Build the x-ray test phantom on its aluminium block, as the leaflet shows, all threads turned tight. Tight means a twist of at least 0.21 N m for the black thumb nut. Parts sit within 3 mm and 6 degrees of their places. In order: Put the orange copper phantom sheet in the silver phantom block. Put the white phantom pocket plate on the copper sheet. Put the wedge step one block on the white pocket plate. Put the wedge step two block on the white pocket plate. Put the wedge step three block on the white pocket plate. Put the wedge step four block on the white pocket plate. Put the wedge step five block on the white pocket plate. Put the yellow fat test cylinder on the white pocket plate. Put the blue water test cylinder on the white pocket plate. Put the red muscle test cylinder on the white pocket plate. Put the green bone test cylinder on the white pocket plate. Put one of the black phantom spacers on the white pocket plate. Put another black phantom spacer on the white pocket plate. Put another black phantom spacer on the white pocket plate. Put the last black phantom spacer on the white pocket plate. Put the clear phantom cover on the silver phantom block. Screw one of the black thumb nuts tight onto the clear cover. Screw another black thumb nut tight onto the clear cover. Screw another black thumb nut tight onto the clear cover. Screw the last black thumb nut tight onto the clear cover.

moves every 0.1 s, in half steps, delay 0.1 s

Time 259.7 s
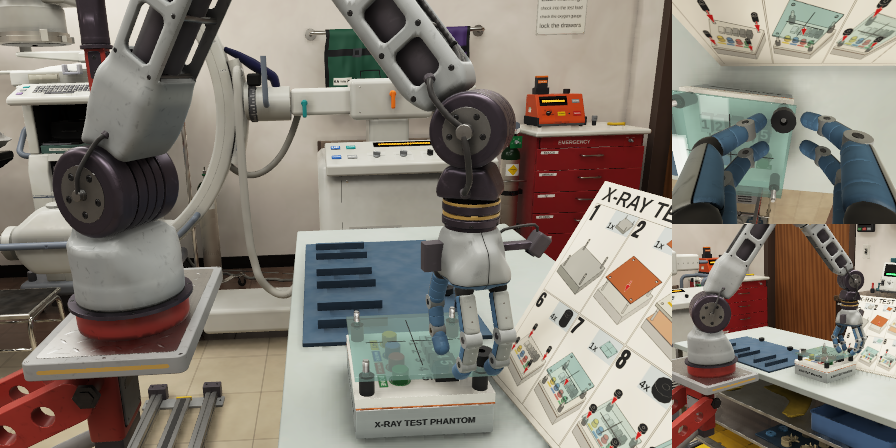C515 R532574386500600500529500404037t518474647i518527647m482526647r482474646e473443415

R514500488500374500500
R517500490500374500500
R518500493500374500500
R518500499498374499500
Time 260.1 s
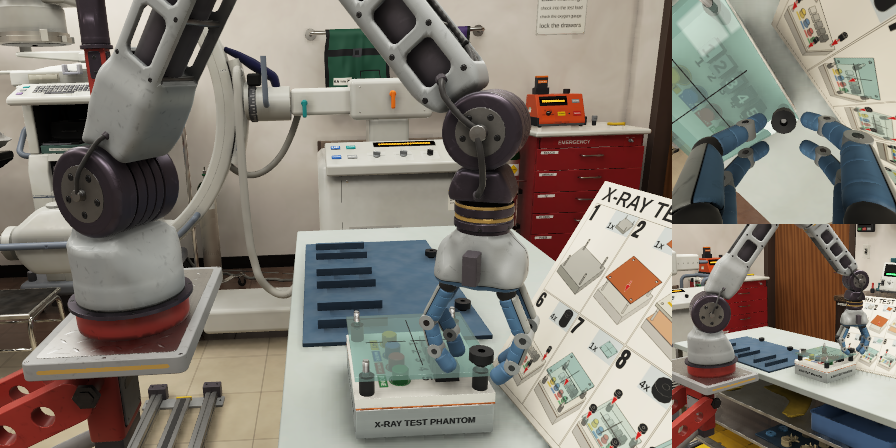C515 R535574383500600500592500462037t518474647i518527647m482526647r482474646e475444413

R518500503498372499500
R517500507500372500500
R516500509500374500500
R515500514500374500500
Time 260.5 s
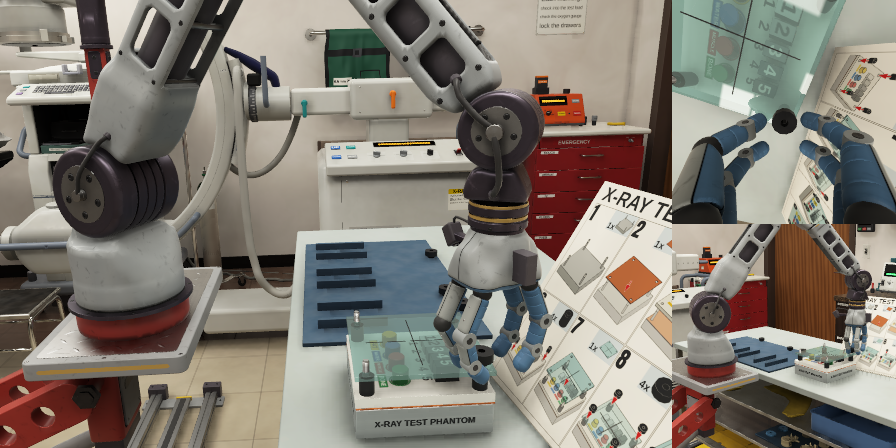C515 R539574384500600500587500549037t518474647i518527647m482526647r482474646e477446413

R510500517498374499500
R506500519498374499500
R501500518500374500500
R499500519500374500500
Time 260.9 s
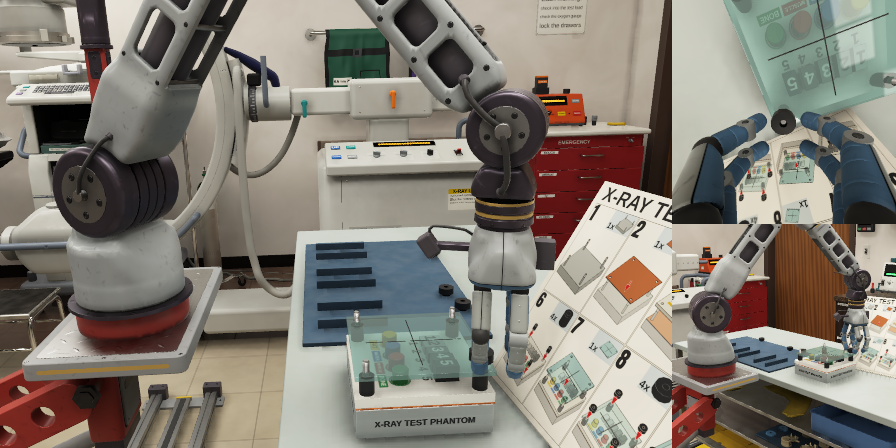C515 R541574387500600500517500599037t518474647i518527647m482526647r482474646e478446415

R494500518500374500500t500503500i500496500m500496500r500503500
R490500517500374500500t500507500i500493500m500493500r500506500
R492502511500402500500t500510500i500490500m500490500r500509500
R494500505500448500500t500511500i500489500m500489500r500511500
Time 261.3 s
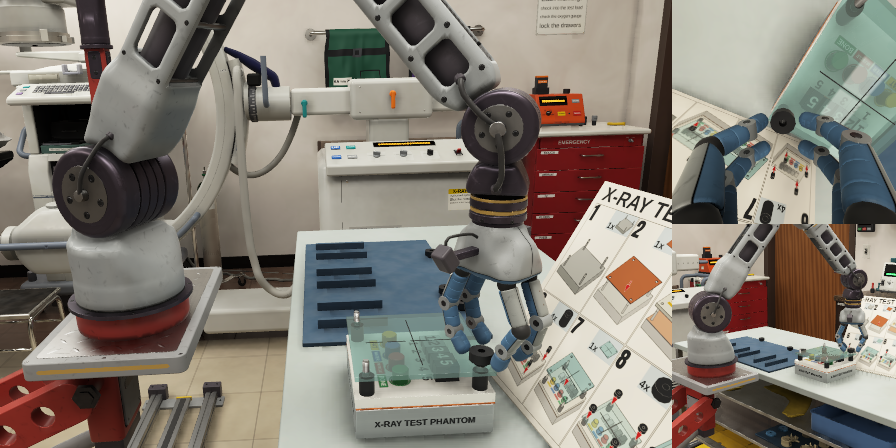C515 R540574390500600500443500582033t518475647i518525647m482524647r482475646e477445416

Rt500501499i500498499m500498499r500501499
Rt500504497i500492496m500495497r500505497
Rt500509495i500486493m500491495r500509495
R504500498500528500500t500511496i500486494m500489495r500511496
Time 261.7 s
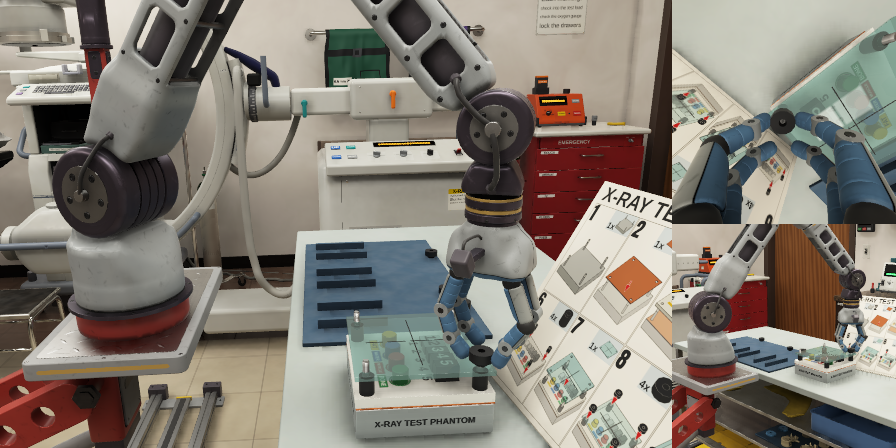C515 R539574391500600500419500558023t518479647i518519647m482515646r482484645e477445417

R509498492500574500500t500513496i500485495m500491497r500509497
R511498486500610500500
R507498483500624500500t500509497i500490497m500501501r500498501
R504500481500626500500t500507498i500490497m500503502r500497502
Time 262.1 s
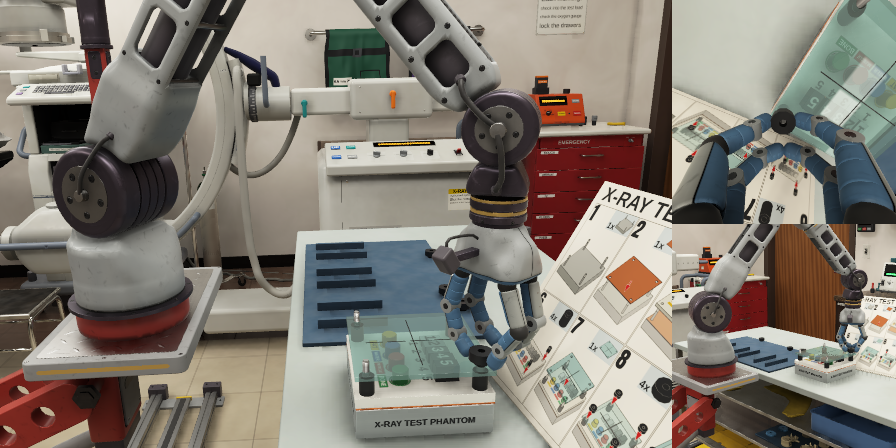C515 R541574390500600500451500587021t518481646i518518646m482506642r482493642e478445416

R500500480500628500500t500506498i500492497m500504502r500495502
R496498482500628500500t500507498i500490497m500502501r500498501
R492498484500626500500t500508497i500488496m500499499r500501499
R489500484500626500500t501509497i500486495m500496498r500504498
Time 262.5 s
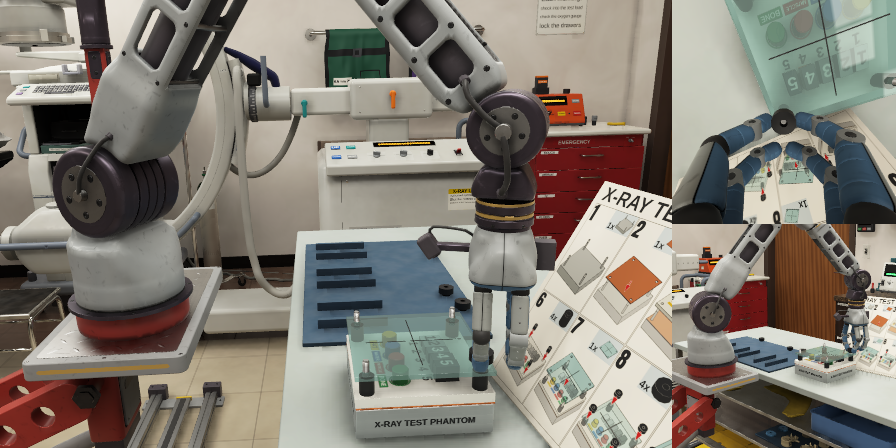C515 R541574386500600500538500593022t518481646i518519646m482509644r482489644e478446414

R485500486500626500500t501510496i500484494m500495498r500505498
R482500491500626500500t500511496i500483494m500495498r500505498
R481500496503626500500t500511496
R480500500503626500500
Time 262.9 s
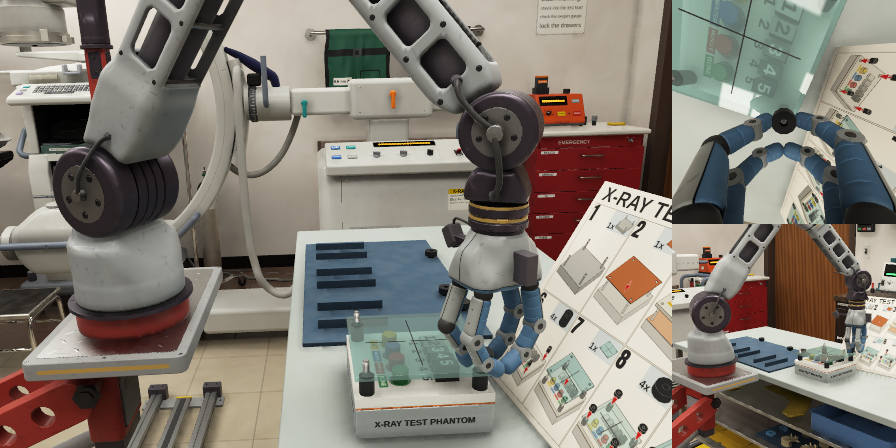C515 R538574383500600500596500529021t518482646i518519646m482506642r482492642e476445413

R480500503502626501500
R482498507499626502500
R484500511500628500500
R486500515500628500500
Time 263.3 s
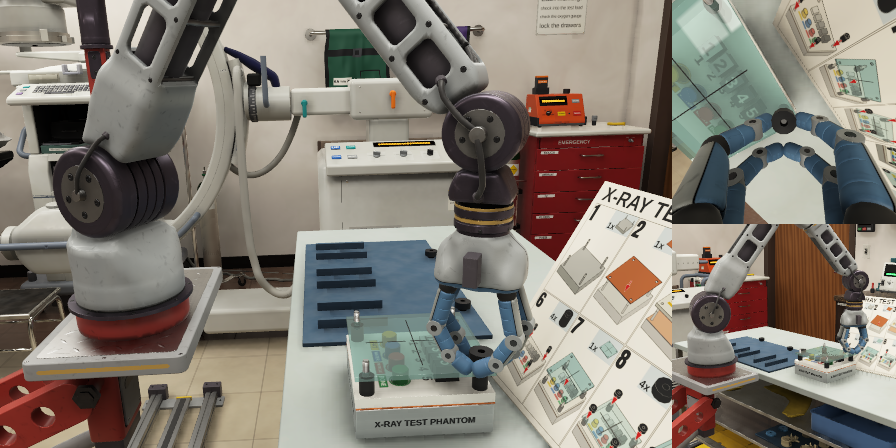C515 R534574384500600500583500444021t518482646i518519646m482506642r482492642e474444413

R490500517502626501500
R494500518502626501500
R499500519500626500500
R503500520500626500500
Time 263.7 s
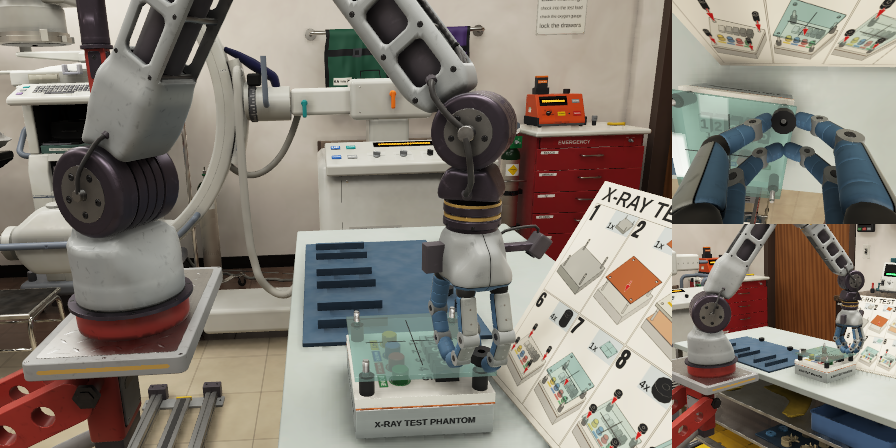C515 R532574387500600500508500400021t518482646i518519646m482506642r482492642e473443415

R506500519500626500500
R510500517500628500500
R513500512500628500500
R516500509503626500500t500506498i500492497m500498499r500502499
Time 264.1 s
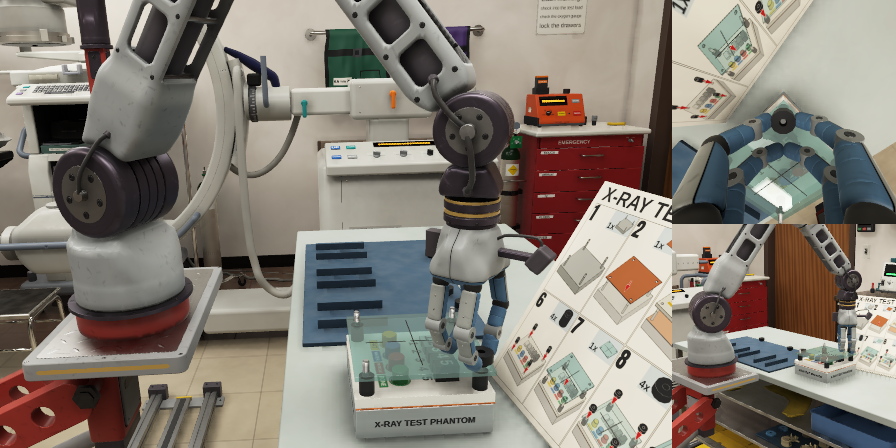C515 R534574391500600499427500431021t518481646i518518646m482506642r482492642e474443417

R518500506503626500500t500501500i500501500m500499500r500501500
R515500504500600500500t500500499m500501500r500499500
R509500502499552502500t500500499i500501500
R503500500500516500500t500499500i500501500m500501500r500499500
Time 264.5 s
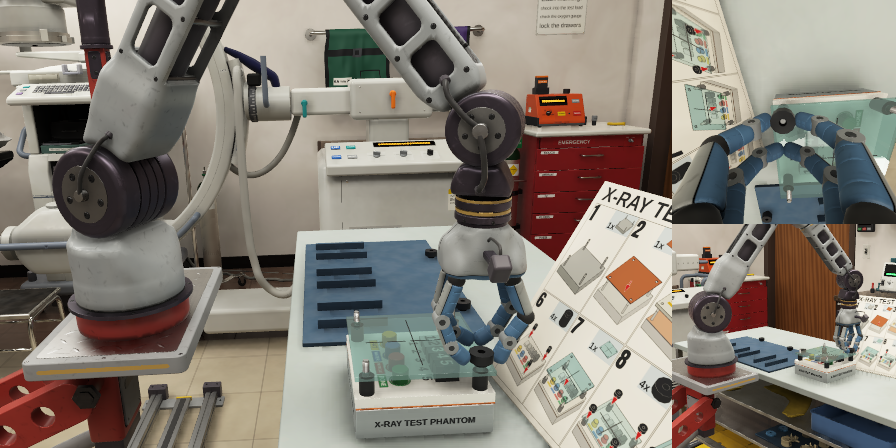C515 R537574392500600500400500508024t518480647i518519647m482506642r482492642e476444417

Rm500502500r500498500
Rt500495500i500505500m500506501r500494501
Rt500493500i500507500m500514503r500487503
Rt500495500i500505500m500515503r500487503
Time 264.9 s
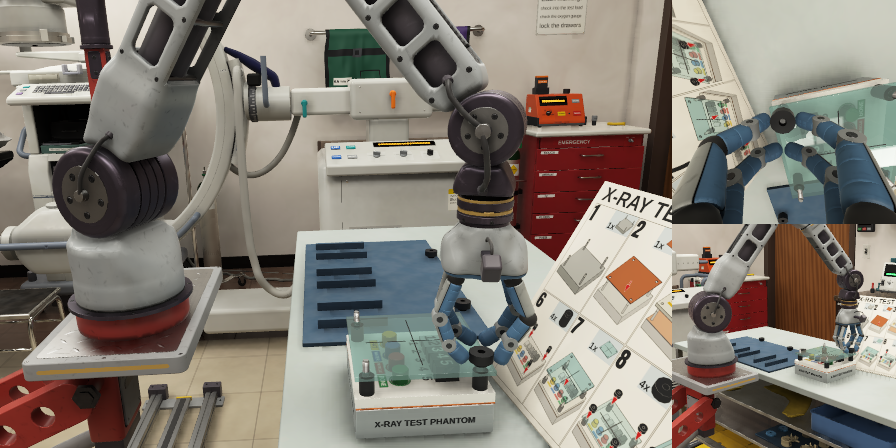C515 R537574392500600500401500515027t518478647i518521647m482509643r482489643e476444417

R498500499500494500500t500499500m500512503r500489503
R493498500500454500500i500501500m500507502
R487498498500408500500m500504501r500496501
R484500495500382500500
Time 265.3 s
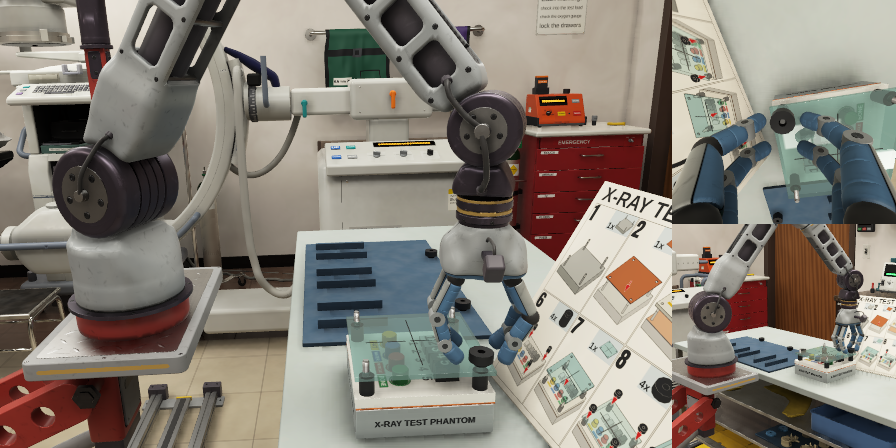C515 R537574392500600500400500503037t518473647i518526647m482524646r482476646e475444417

R482502491500376500500
R484500488500374500500m500501500
R488498486498372499500
R492500484498374499500
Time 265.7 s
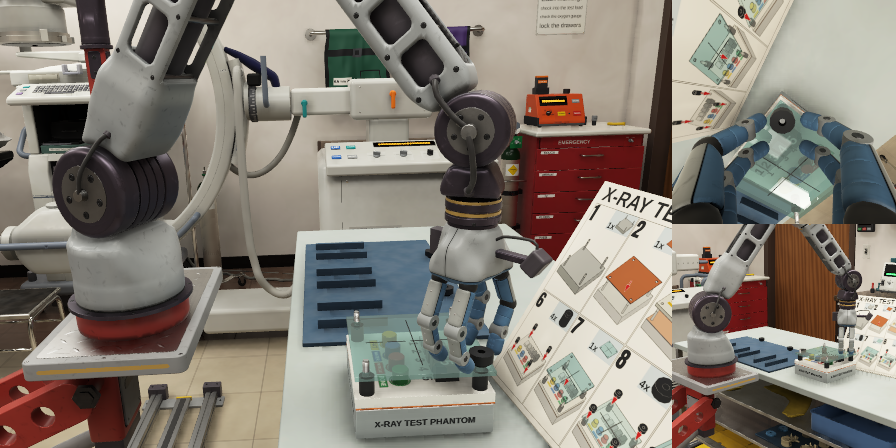C515 R533574390500600500432500427037t518473647i518526647m482526647r482474646e474443417

R496500482500374500500
R500500480499374502500
R504498481500374500500
R507500483500374500500
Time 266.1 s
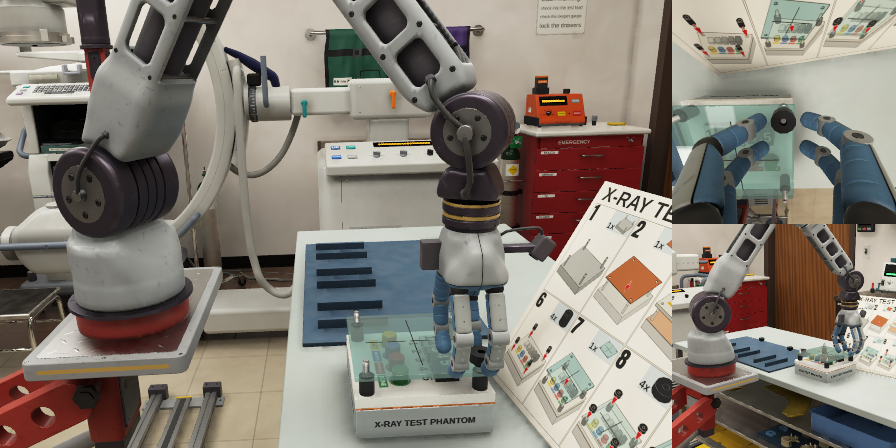C515 R532574387500600500515500401037t518473647i518526647m482526647r482474646e473443415

R512502484500374500500
R514500488500374500500
R517500490500374500500
R518500496500372500500
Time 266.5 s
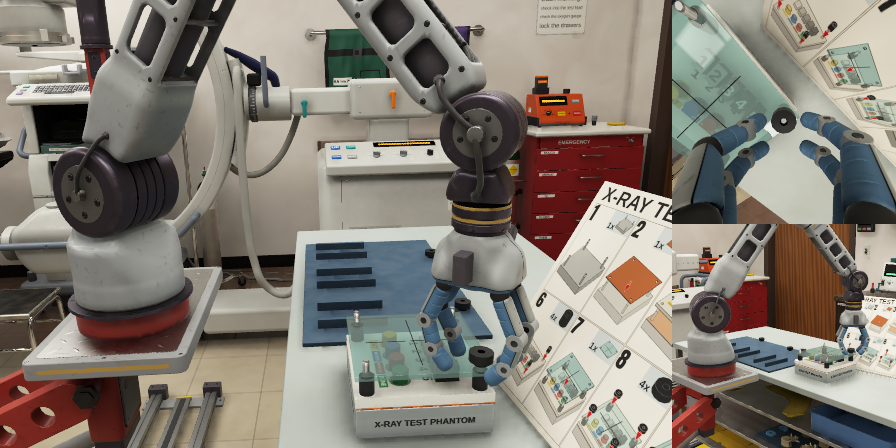C515 R535574384500600500586500449037t518473647i518526647m482526647r482474646e474444413

R519500501500372500500
R519498504498374499500
R517500507498374499500
R516500512500374500500
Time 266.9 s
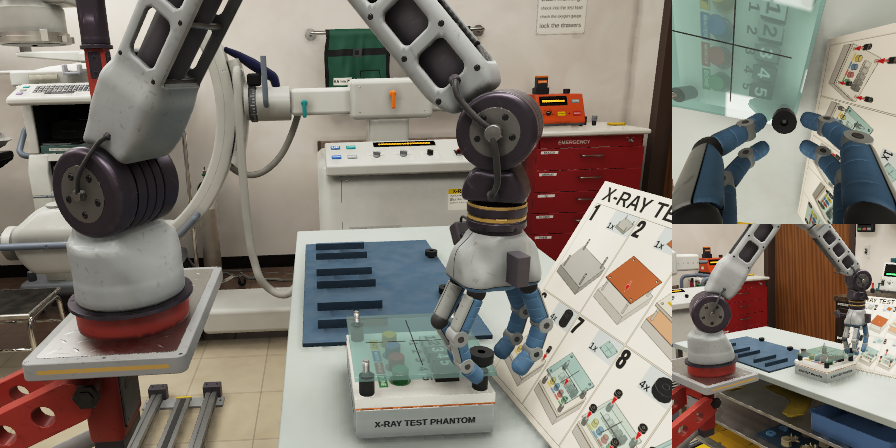C515 R538574383500600500593500536037t518473647i518526647m482526647r482474646e476445413

R514500515500374500500
R510500517500374500500
R504500518500374500500
R500500520500374500500
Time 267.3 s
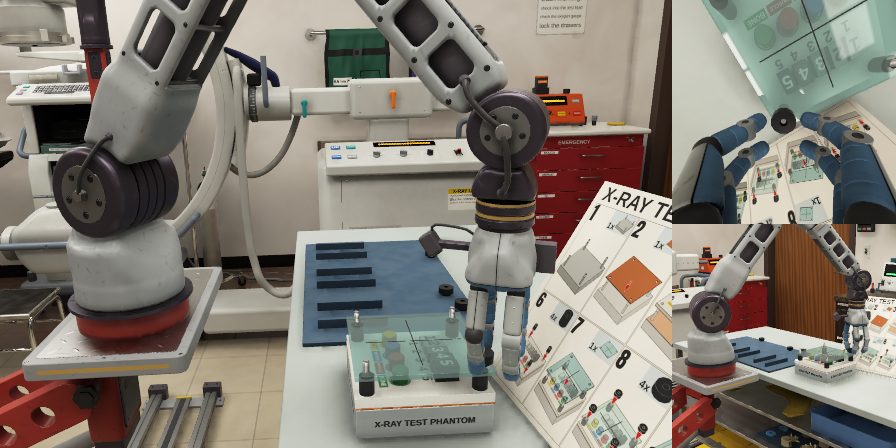C515 R541574386500600500531500595037t518473647i518526647m482526647r482474646e478446414

R496500519498374499500t500501500i500498500m500499500r500501500
R493500517498374499500t500505500i500495500m500495500r500505500
R489500514500380500500t500508500i500492500m500492500r500508500
R491500508500418500500t500510500i500490500m500489500r500510500
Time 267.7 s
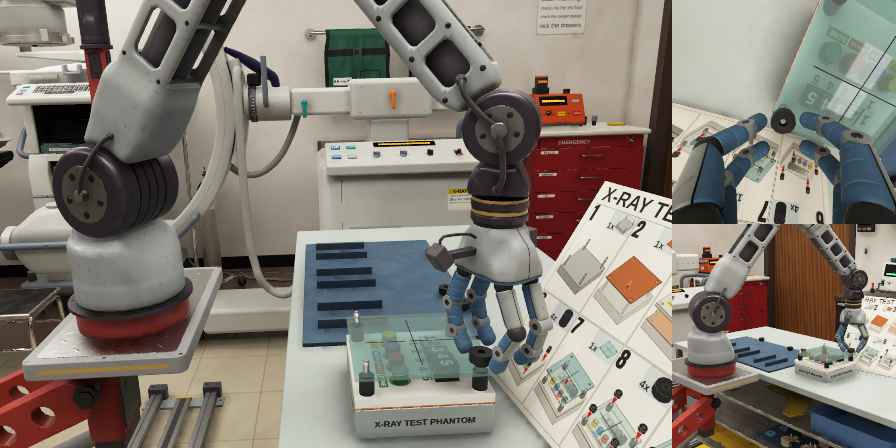C515 R541574390500600500445500584033t518475647i518525647m482525647r482475646e477445416

Rt500505500i500495500m500495500r500505500
R499500502500494500500t500503498i500495498m500496498r500504498
Rt500507496i500488495m500492496r500508496
Rt500511495i500484493m500488494r500512494
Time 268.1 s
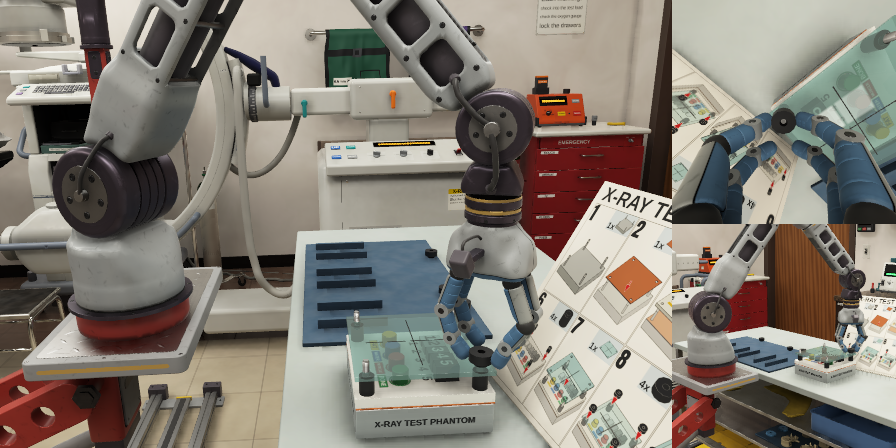C515 R539574391500600500419500559023t518480647i518520647m482516646r482484646e477444417

Ri500486494
R504500498500522500500t500513496i500484494m500493498r500507498
R509500492500568500500
R511500486500608500500t500512496
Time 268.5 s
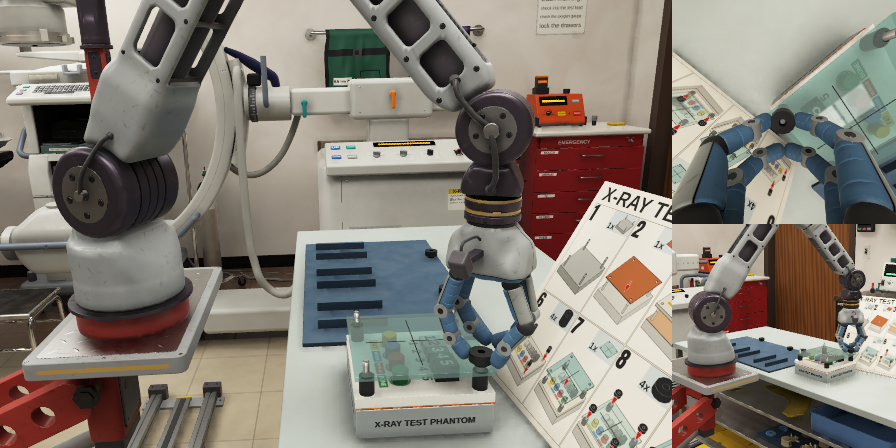C515 R540574391500600500422500563021t518481646i518518646m482507642r482493641e477445417

R507500483500624500500
R506500482500626500500
R501500481500626500500
R497500480500626500500
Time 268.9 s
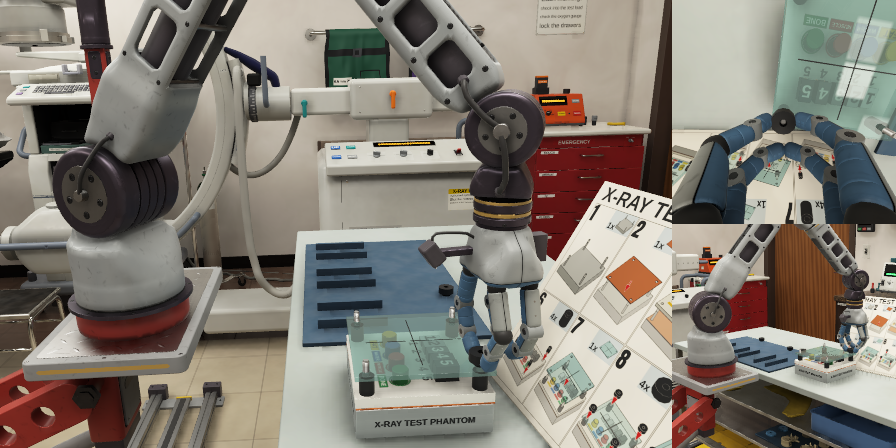C515 R541574388500600500492500600021t518481646i518518646m482506642r482493642e478446415

R491500481500626500500
R489500484500626500500
R485500486500626500500
R483500490500626500500
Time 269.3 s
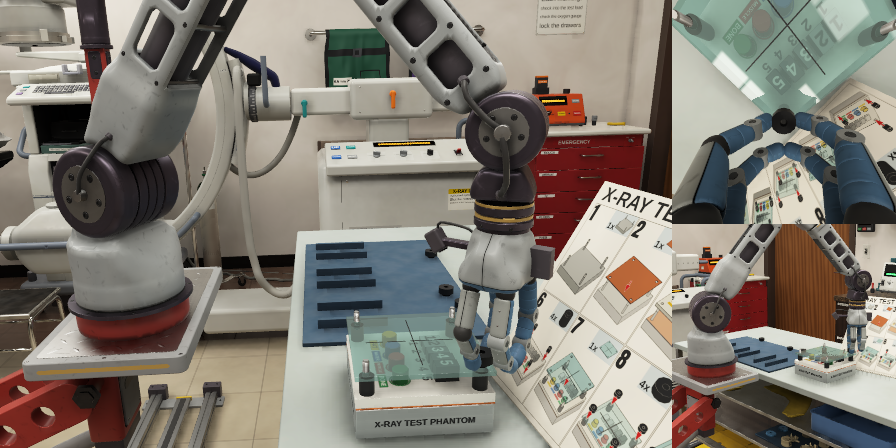C515 R540574384500600499572501569021t518482646i518519646m482506642r482493642e478446414

R482500494500626500500
R481500499500626500500
R480500503500626500500
R482500507500626500500
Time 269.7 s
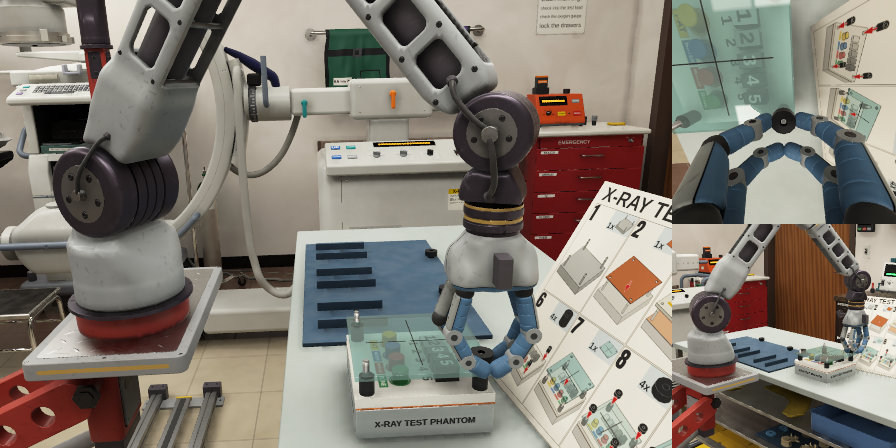C515 R536574383499600500599500487021t518482646i518519646m482506642r482493642e476445413

R484500511500626500500
R486500515500626500500
R490500517500628500500
R494500518500628500500
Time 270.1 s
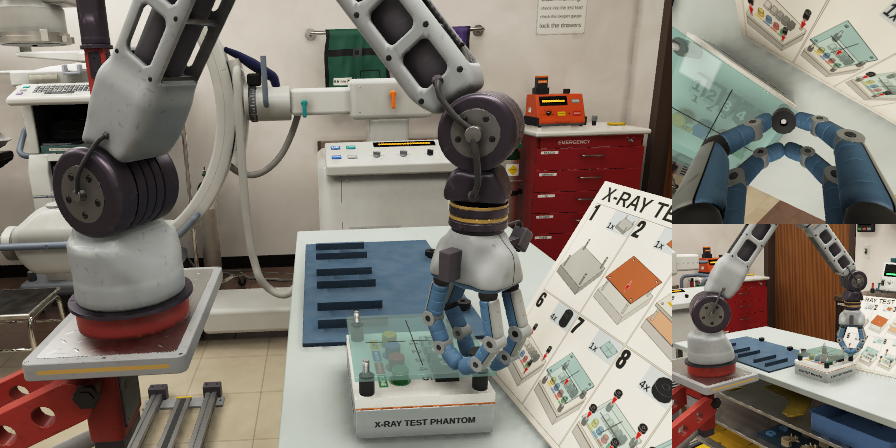C515 R533574385499600500552500415021t518482646i518519646m482506642r482493642e474443414

R499500519500626500500
R501500518500626500500
R507500518500626500500
R511500516500626500500
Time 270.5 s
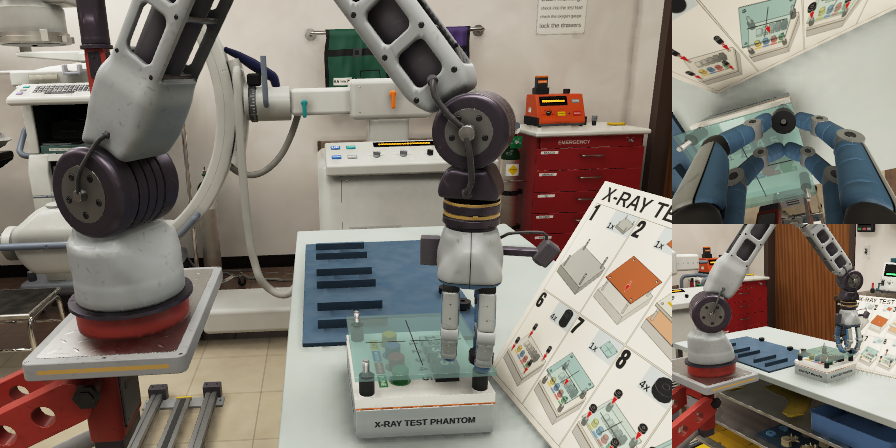C515 R533574389499600500466500406021t518482646i518519646m482506642r482493642e473443416

R513500512500626500500
R516500509500626500500t500506498i500491497m500498499r500502499
R518500506500628500500t500501500i500499500m500499500r500501500
R515500504500604500500t500499500i500501500m500501500r500499500
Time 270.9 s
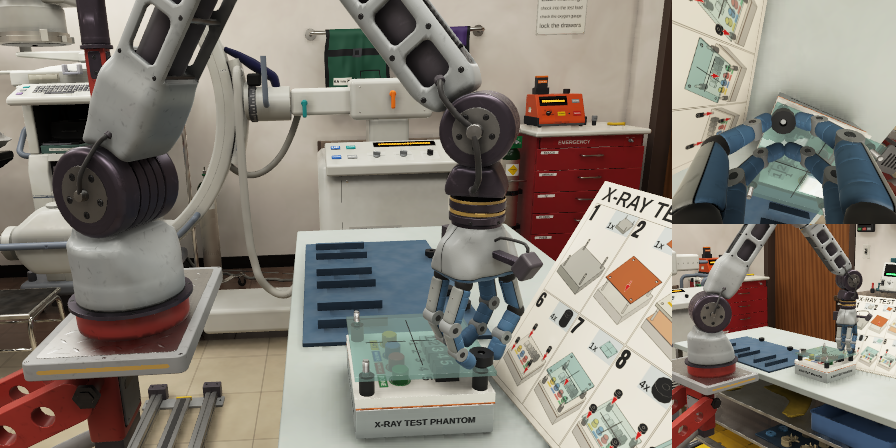C515 R535574392500600500406500467021t518481646i518518646m482506642r482493642e475443417

R509500502500558500500
R503500500i500501500m500501500r500499500
Rt500499500i500501500m500502500r500498500
Rt500496499i500504499m500505500r500496500
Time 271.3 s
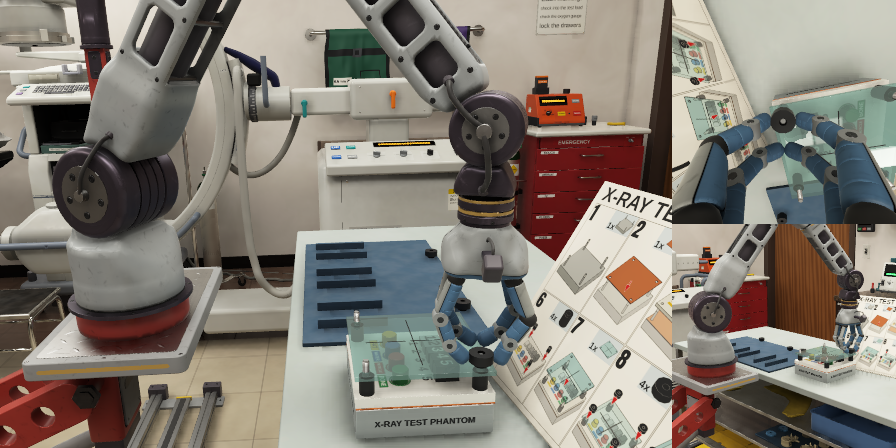C515 R538574392500600500401500514025t518479647i518520647m482508643r482492642e476444417

Rt500492499i500507500m500514502r500487502
Rt500494500i500506500m500515503r500486503
R500500500500496500500t500498500i500503500m500512503r500488503
R493500500498460499500i500501500m500507502r500492502
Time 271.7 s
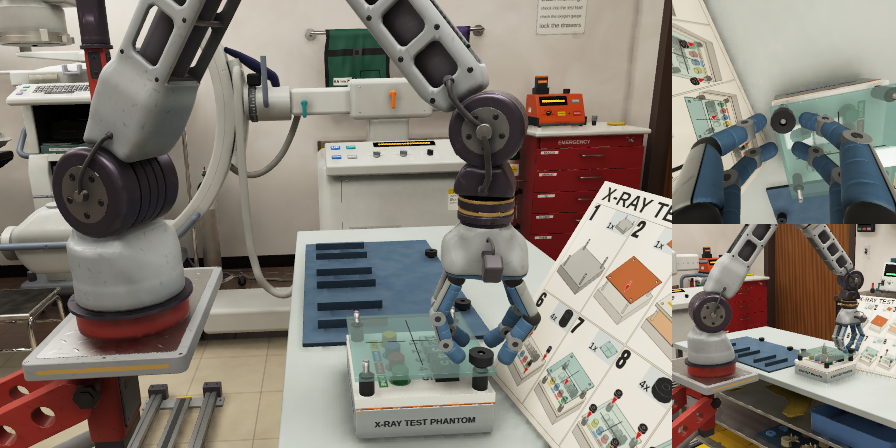C515 R537574392500600500401500514037t518473646i518526646m482519644r482482644e476444417

R486500499498414499500t500501500
R482498494500384500500
R483500493500374500500m500501500
R486498489500374500500
